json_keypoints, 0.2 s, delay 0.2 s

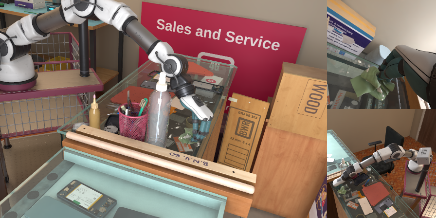R 946 405 916, 11 -10 -99, 87 48 5, 0, tips 14 42 126, 22 51 126, 3 50 127, -13 47 121. Camera 1604 -86 1441, -77 42 -48, 43 90 10
{"arm": {"points": [932.9, 416.7, 1034.6, 937.6, 400.1, 915.5, 955.1, 409.8, 916.5], "thumb": [13.6, 42.0, 125.8], "index": [21.9, 51.5, 126.0], "middle": [3.0, 49.7, 126.6], "ring": [-12.6, 46.7, 121.4]}}

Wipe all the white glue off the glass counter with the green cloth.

{"arm": {"points": [919.4, 408.6, 1034.1, 924.3, 392.0, 915.0, 941.7, 401.7, 916.0], "thumb": [16.6, 64.3, 116.9], "index": [20.0, 36.8, 119.8], "middle": [4.9, 41.9, 122.5], "ring": [-12.5, 46.5, 121.2]}}
